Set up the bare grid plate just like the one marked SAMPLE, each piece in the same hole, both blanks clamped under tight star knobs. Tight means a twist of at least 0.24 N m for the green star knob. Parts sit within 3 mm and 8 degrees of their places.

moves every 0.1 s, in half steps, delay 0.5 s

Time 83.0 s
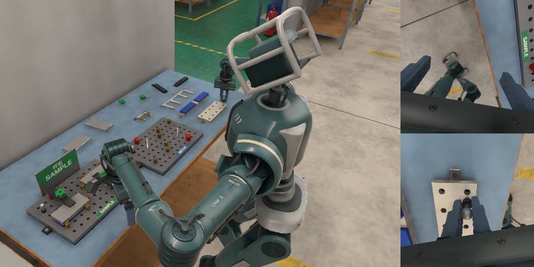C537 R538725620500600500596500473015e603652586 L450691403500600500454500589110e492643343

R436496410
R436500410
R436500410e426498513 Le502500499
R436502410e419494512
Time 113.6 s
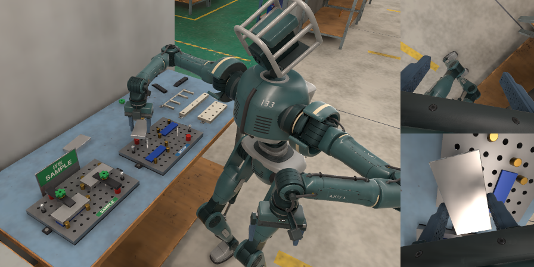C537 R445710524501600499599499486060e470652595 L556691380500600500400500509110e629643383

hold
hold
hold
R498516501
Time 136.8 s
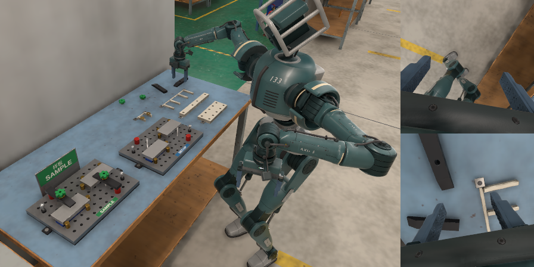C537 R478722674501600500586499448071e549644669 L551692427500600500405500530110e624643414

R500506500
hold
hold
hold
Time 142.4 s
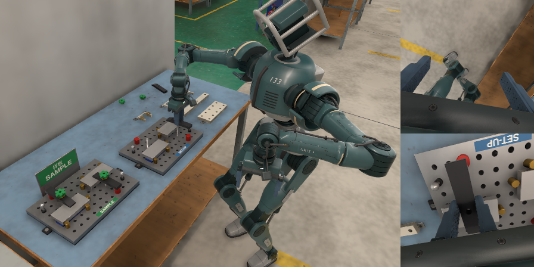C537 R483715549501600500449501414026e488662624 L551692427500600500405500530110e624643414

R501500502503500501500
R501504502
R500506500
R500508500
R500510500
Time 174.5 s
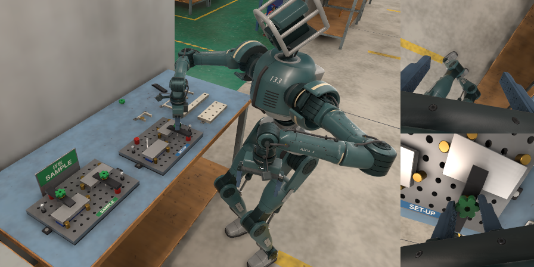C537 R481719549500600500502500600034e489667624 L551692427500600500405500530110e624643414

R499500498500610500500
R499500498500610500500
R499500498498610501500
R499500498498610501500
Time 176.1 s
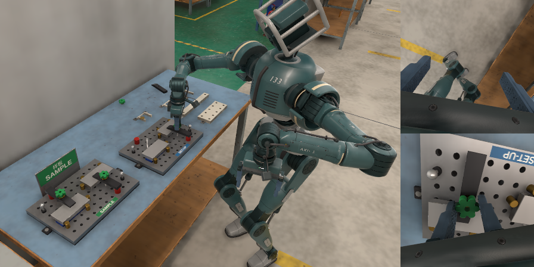C537 R481719549500600500478500402034e491674623 L551691427500600500405500530110e624643414

hold
R500500500500504500500
hold
hold
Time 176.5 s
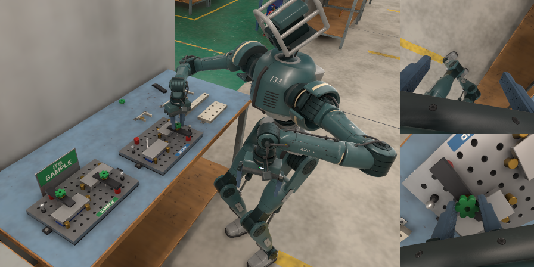C537 R481719549500600500413500451034e491677623 L551692427500600500405500530110e624643414

R500500500500476500510
R500500500500450500508
R500500500500424500500
R500500500500402500500e496482506
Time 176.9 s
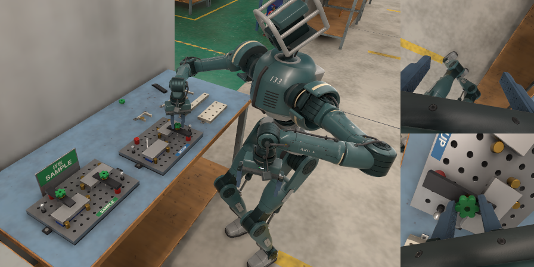C537 R481719549500600500402500478034e492678622 L551692427500600500405500530110e624643414

R500500500500392500500
R500500500500390500500
R501500502500390500500
R501500502500390500500
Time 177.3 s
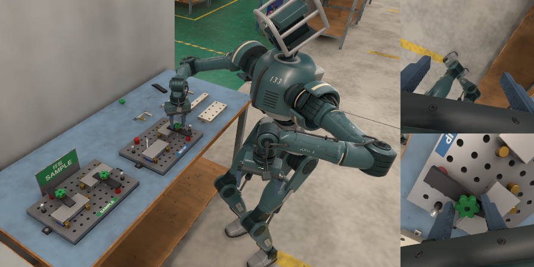C537 R481719549500600500408500461042e491677622 L551692427500600500405500530110e624643414

R500500500501390502500
R499500498501388502500
R500500500500388500500
R500500500500390500500
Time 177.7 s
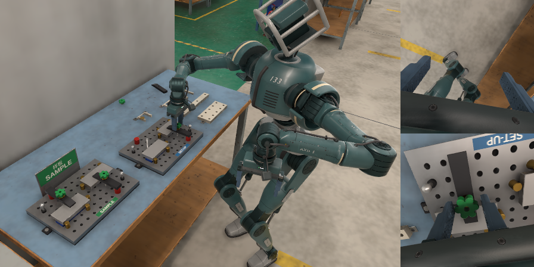C537 R481719549500600500463500407042e491674623 L551692427500600500405500530110e624643414

R500500500500390500500
R500500500500390500500
R500500500500390500500
R500500500500390500500
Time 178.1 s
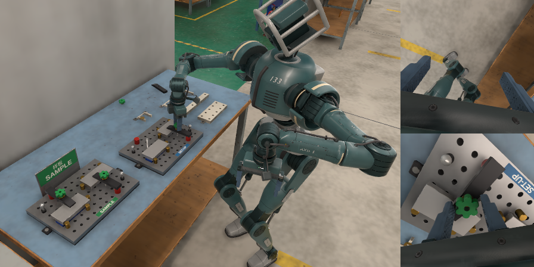C537 R481720549500600500544500410042e490672623 L551692427500600500405500530110e624643414

R498500501500390500500
R498500501500390500500e497484503
R500500500501390502500
R500498500501390502500
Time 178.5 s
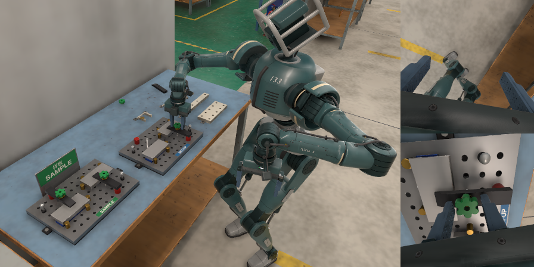C537 R481720549500600500596500473042e490671624 L551692427500600500405500530110e624643414

R500500500500390500500
R500500500500390500500
R500500500500390500500
R500500500500390500500
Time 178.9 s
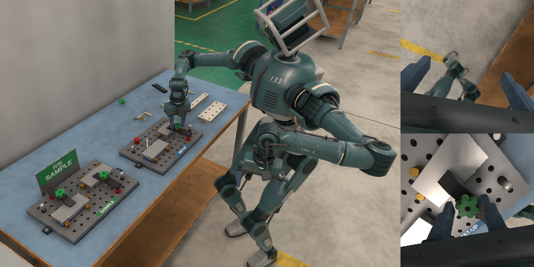C537 R481720549500600500585500553042e489668624 L551692427500600500405500530110e624643414

R500500500501390502500
R500500500501396502500
R500500500502436499500
R500500500502478499500
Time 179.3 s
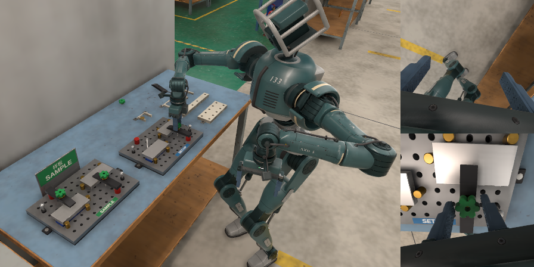C537 R481720549500600499517501599042e489667624 L551692427500600500405500530110e624643414

hold
hold
R500500500500522500460
R500500500500548500460
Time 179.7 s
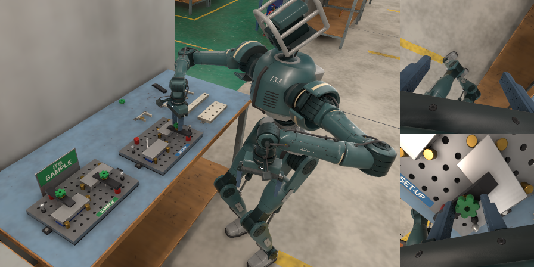C537 R481720549500600499439501579042e489666624 L551692427500600500405500530110e624643414

R500500500498578501463
R500500500498598501500
R500500500499608498500e500500500
R500500500499610498500
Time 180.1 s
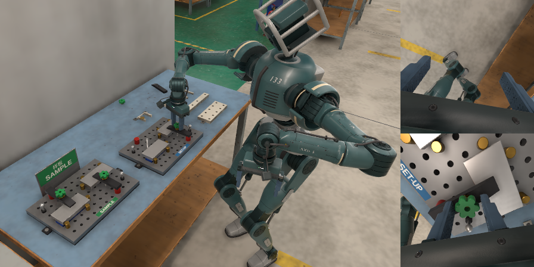C537 R481720549500600500432500573042e489666624 L551692427500600500405500530110e624643414

R500500500498610501500
R500500500498610501500
R499500498498610501500
R499500498498610501500
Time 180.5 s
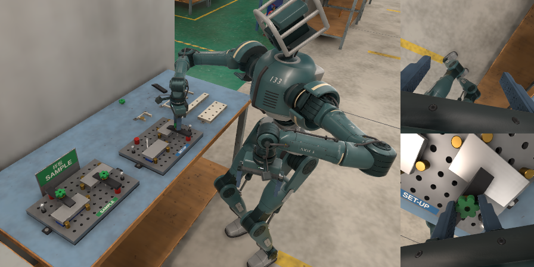C537 R481720549499600500479500598035e489667624 L551692427500600500405500530110e624643414

R499500498498610501500
R499500498498610501500
R499500498498610501500
R499500498498610501500e501500502
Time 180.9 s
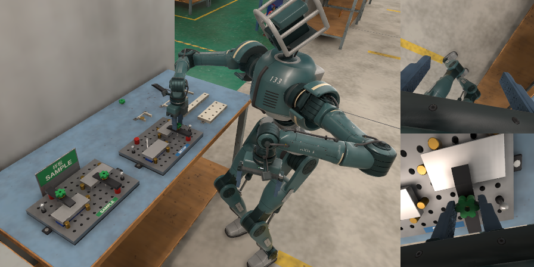C537 R481720550500600500559500581035e489668624 L551692427500600500405500530110e624643414

R499500498498610501500
R499500498498610501500
R499500498498610501500
R499500498498610501500
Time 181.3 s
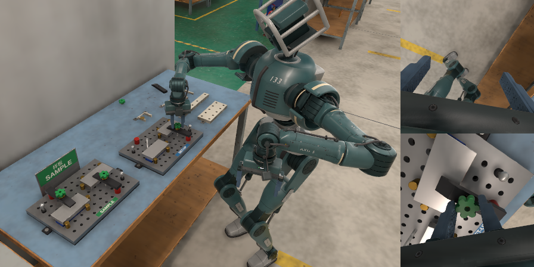C537 R481720550500600500599500511035e490670624 L551691427500600500405500530110e624643414

R499500498497610499500
R497500499497610499500
R497500499497610499500
R497500499498610501500
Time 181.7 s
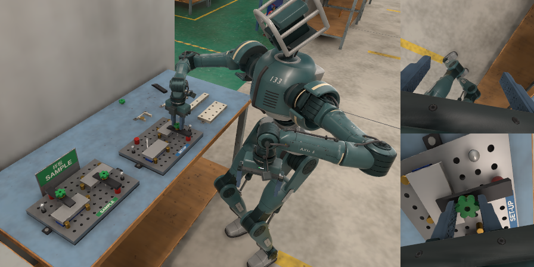C537 R481720550500600500575500433035e490671624 L551692427500600500405500530110e624643414

R497500499500610500500
R498500501500610500500
R498500501498610501500
R498500501498602501500e503504501
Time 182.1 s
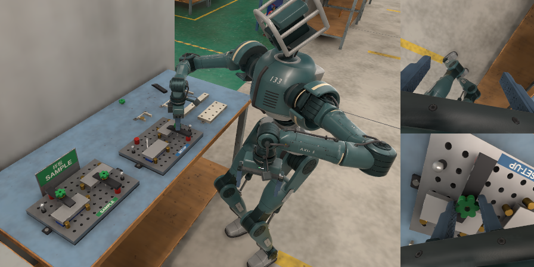C537 R481720549500600500501500400035e490673623 L551691427500600500405500530110e624643414

R498500501500564500500
R500500500500524500500
hold
hold
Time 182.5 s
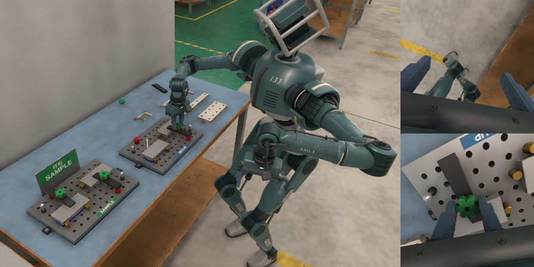C537 R481720549500600500426500432035e491676623 L551691427500600500405500530110e624643414

R500500500500476500510
R500500500500450500508
R500500500500424500500
R500500500500402500500
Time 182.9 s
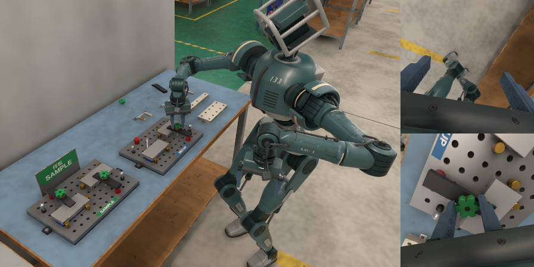C537 R481720549500600500403500476035e491677623 L551691427500600500405500530110e624643414

R500500500500392500500
R500500500501390502500
R498500501501390502500
R501500502500388500500
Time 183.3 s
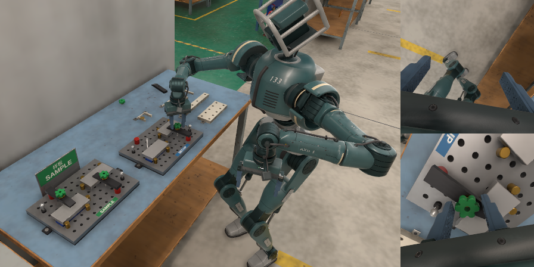C537 R481720549500600500409500459043e491676623 L551692427500600500405500530110e624643414

R500500500500388500500
R500500500500390500500
R500500500500390500500
R500500500500390500500
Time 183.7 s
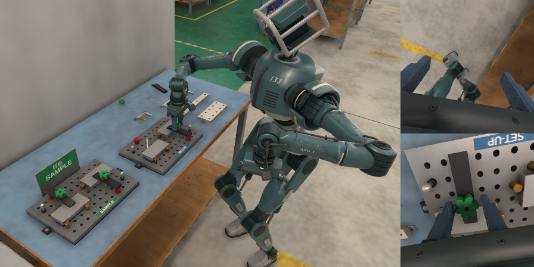C537 R481720549500600500464500407043e491674623 L551692427500600500405500530110e624643414

R500500500501390502500
R500500500501390502500e497484503
R500500500500390500500
R500500500500390500500
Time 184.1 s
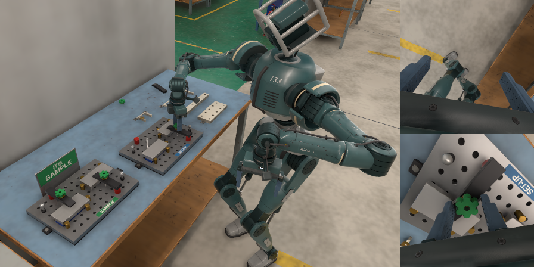C537 R481720549500600500546500411043e490673623 L551692427500600500405500530110e624643414

R500500500500390500500
R500498500500390500500
R500500500500390500500
R500500500500390500500
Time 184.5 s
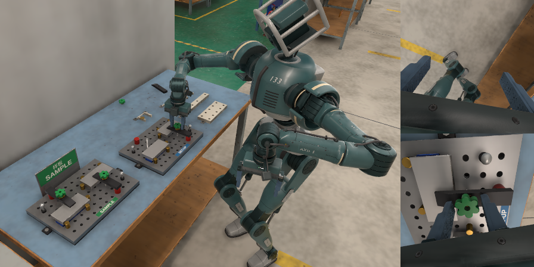C537 R481720549500600500597500475043e490670624 L551691427500600500405500530110e624643414

R498500501500390500500
R500500500501390502500
R500500500501390502500
R500500500500390500500
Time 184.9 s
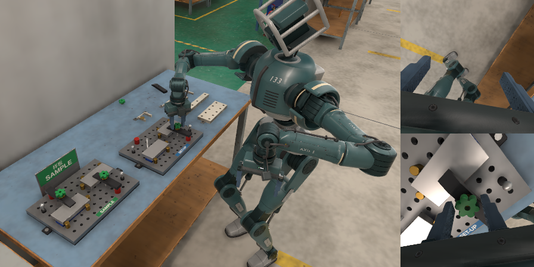C537 R481720549500600499583501555043e489668624 L551692427500600500405500530110e624643414

R500500500502390499500
R500500500501398502500
R500500500501436502500
R500500500500478500500
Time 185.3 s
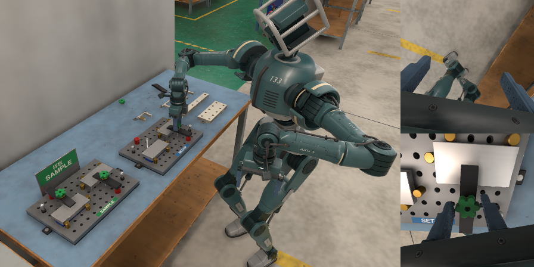C537 R481720549500600499514501599043e489667624 L551692427500600500405500530110e624643414

R500500500500496500500
hold
R500500500500504500460
R500500500500522500460
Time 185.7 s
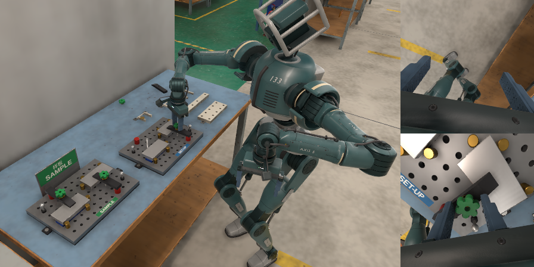C537 R481720549500600499438500578043e489666624 L551692427500600500405500530110e624643414

R500500500500546500460e498494501
R500500500500574500490
R500500500499594498490
R500500500499602498490
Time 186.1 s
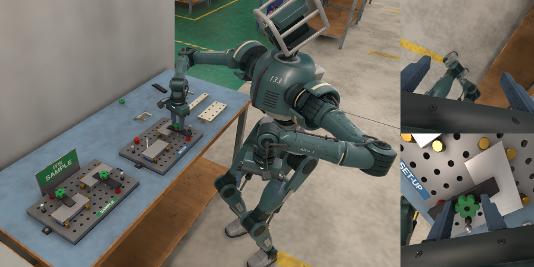C537 R481720549500600499430500572043e489666624 L551692427500600500405500530110e624643414

R500500500500604500500
R500500500500606500500
R500500500500606500500
R499500498498606501500
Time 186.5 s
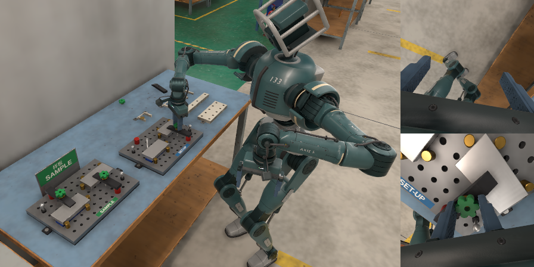C537 R481720549500600500458500591035e489665624 L551692427500600500405500530110e624643414

R499500498498606501500
R499500498497604499500
R499500498497604499500
R499500498498606501500
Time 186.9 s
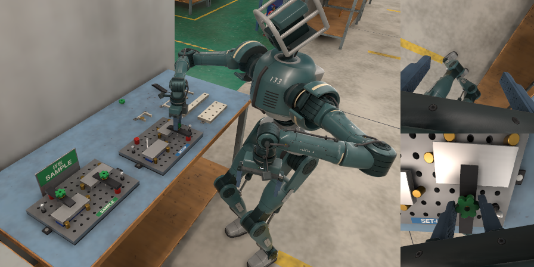C537 R481720550500600500535500594035e489667624 L551691427500600500405500530110e624643414

R499500498500606500500e500502500
R499500498500604500500
R499500498500604500500
R499500498498606501500
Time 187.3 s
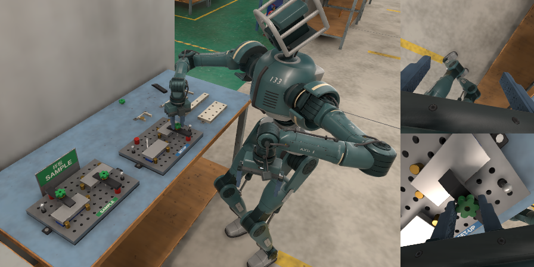C537 R481720550500600500591500541035e489669624 L551691427500600500405500530110e624643414

R499500498498606501500
R499500498499606498500
R499500498499604498500
R499500498498604501500
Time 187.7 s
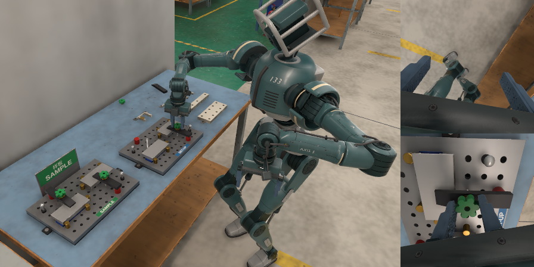C537 R481720550500600500593500463035e490670624 L551691427500600500405500530110e624643414

R499500498498602501500
R499500498498582501500
R500500500498560501500
R500500500498552501500e501498502
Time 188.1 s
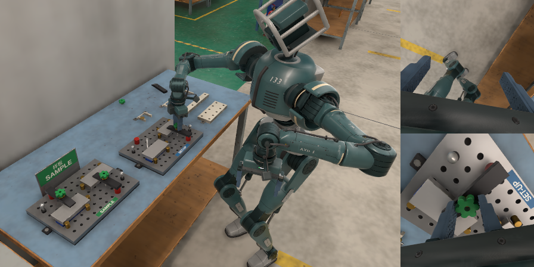C537 R481720550500600500538500407035e490673623 L551691427500600500405500530110e624643414

R500500500498550501500
R500500500498550501500
R500500500498548501500
R500500500500536500500
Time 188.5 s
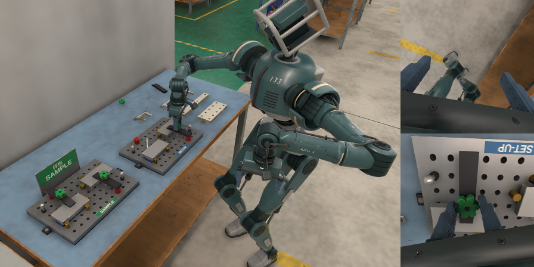C537 R481720549500600500468500405035e491675623 L551691427500600500405500530110e624643414

R500500500500524500500
R500500500500518500500
R500500500500518500500
R500500500500518500500
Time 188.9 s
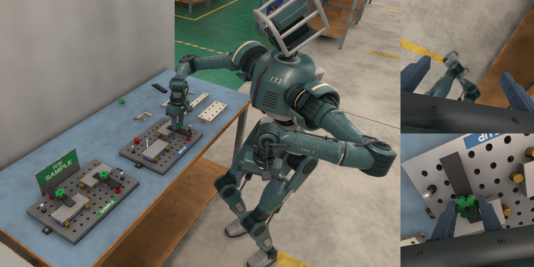C537 R481720549500600500435500424035e491675623 L551692427500600500405500530110e624643414

R500500500500518500500
R500500500500518500500
R500500500500518500500
R500500500500518500500
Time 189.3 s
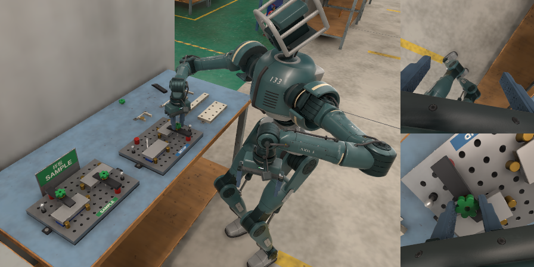C537 R481720549500600500421500439035e491676623 L551692427500600500405500530110e624643414

R500500500500518500500
R500500500500518500500
R500500500500518500500
R500500500500530500500
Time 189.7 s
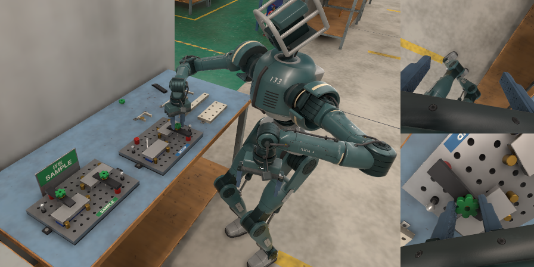C537 R481720549500600500414500449035e491676623 L551692427500600500405500530110e624643414

R500500500500540500500
R500500500500528500500
R500502500500510500500
R500502500500502500490
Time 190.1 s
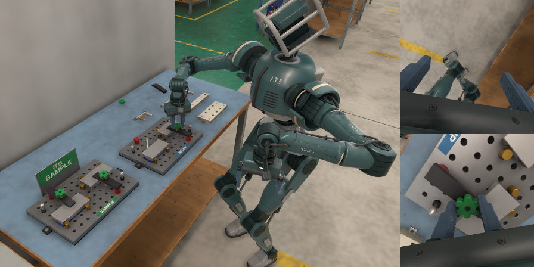C537 R481720549500600500408500461034e491677623 L551692427500600500405500530110e624643414

hold
hold
hold
hold
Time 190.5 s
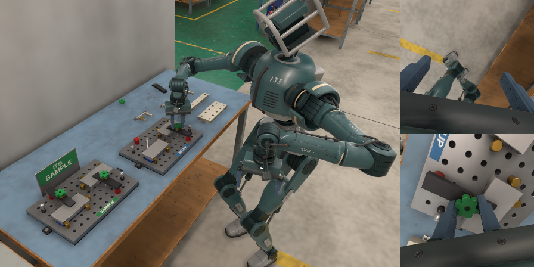C537 R481720549500600500402500482033e491678623 L551692427500600500405500530110e624643414

R500502500500500500510
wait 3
R500498500500488500500
R500498500500468500500
R500500500500440500500
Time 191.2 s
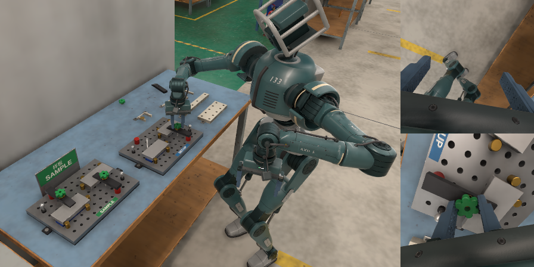C537 R481720549500600500402500482038e491678623 L551692427500600500405500530110e624643414

R500500500500410500500
R498500501500394500500
R500500500500390500500
R500500500500414500500
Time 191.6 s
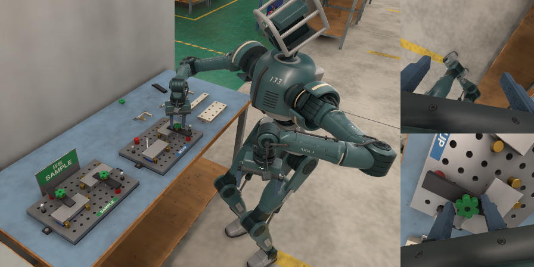C537 R481720549500600500403500475042e491678623 L551692427500600500405500530110e624643414

R500498500500458500500
hold
hold
R500500500500500500460
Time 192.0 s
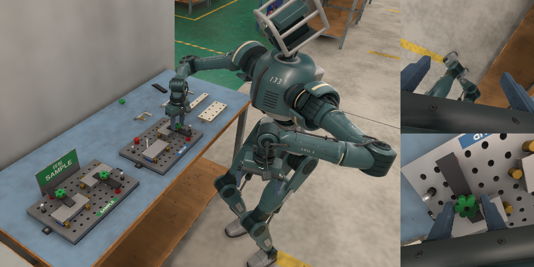C537 R481720549500600500440500420042e491676623 L551692427500600500405500530110e624643414

R500500500500500500460
R500500500500500500460
hold
hold
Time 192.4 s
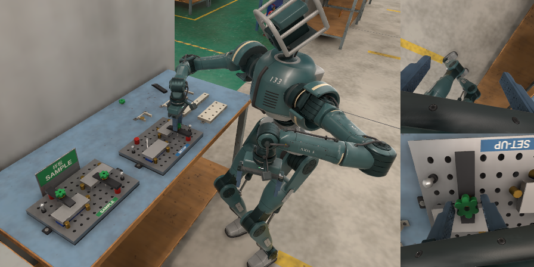C537 R481720549500600500466500406042e491675623 L551692427500600500405500530110e624643414

hold
R500500500498504501500
R500500500498524501500
R500500500500544500500e500498500
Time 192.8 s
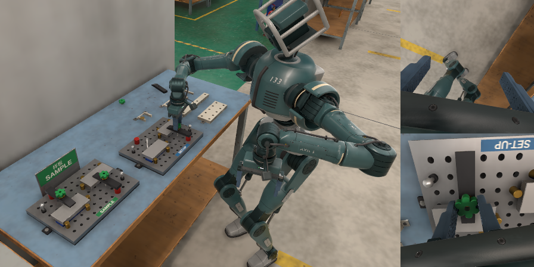C537 R481720549500600500466500406032e491675623 L551692427500600500405500530110e624643414

R500500500500548500500
R498502501500544500500
R500502500500532500500
R500502500500522500500
R500500500500500500500
hold
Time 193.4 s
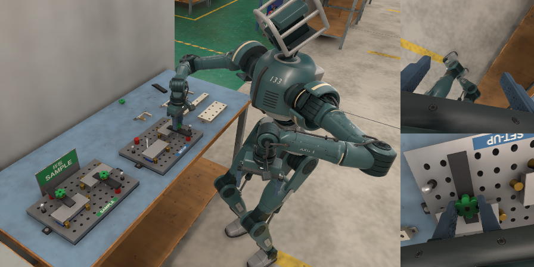C537 R481720549500600500448500414032e491675623 L551691427500600500405500530110e624643414

hold
hold
hold
R500500500500500500500
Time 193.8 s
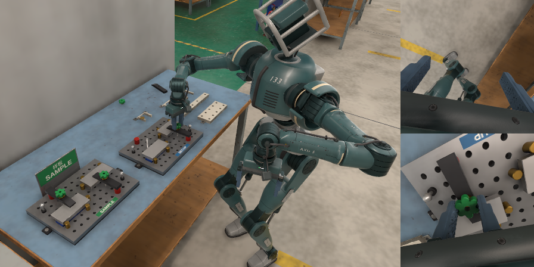C537 R481720549500600500433500426032e491675623 L551692427500600500405500530110e624643414

R500500500500510500500
R500500500500522500500
R500500500500532500500
R500500500500532500500
R500500500500522500500
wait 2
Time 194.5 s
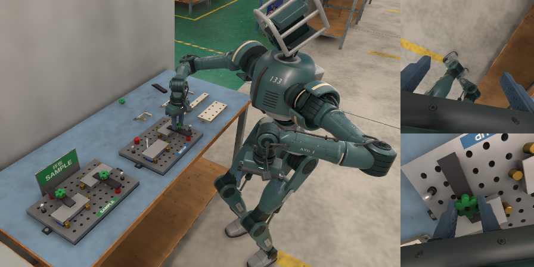C537 R481720549500600500433500425032e491675623 L551692427500600500405500530110e624643414

hold
hold
hold
R501500502
